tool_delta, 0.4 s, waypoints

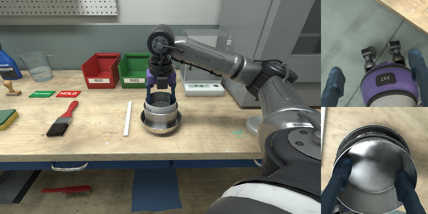R 1 298 466, -1 100 10, 99 0 10, 69. L -284 52 200, 0 100 0, 70 0 72, 100. Camera 393, 0 56 83, 100 0 0

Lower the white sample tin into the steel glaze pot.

R498500521500500500516 L500500500
